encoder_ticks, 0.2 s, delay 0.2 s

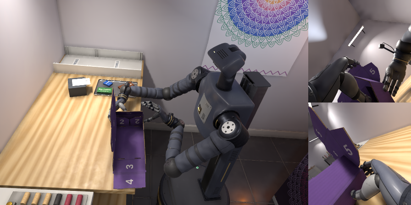R joints 25 32 -14 89 102 -65 12, 545 -134 905, -29 90 -33, 95 32 4, 62, tips 15 8 125, 21 85 125, 4 85 125, -13 86 122, -28 88 109. L joints 46 3 -104 109 -76 -98 68, 413 -117 963, 99 -2 -12, -11 23 -97, 96, tips 15 12 122, 21 -104 125, 4 -106 126, -13 -107 122, -28 -104 102. Torso joints 627. Base. Camera 587 858 1834, -18 -76 -62, -98 15 9
2331,2412,1891,3063,3204,1312,2187,62,15,8,125,21,85,125,4,85,125,-13,86,122,-28,88,109,2576,2078,867,3283,1187,929,2824,96,15,12,122,21,-104,125,4,-106,126,-13,-107,122,-28,-104,102,627,0,0,2048

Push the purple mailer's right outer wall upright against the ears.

2318,2413,1886,3091,3187,1329,2208,47,16,8,125,21,68,124,4,85,125,-13,87,122,-28,87,109,2553,2101,907,3312,1211,969,2795,87,15,7,123,21,-106,125,4,-106,126,-13,-107,122,-28,-104,102,628,0,0,2048
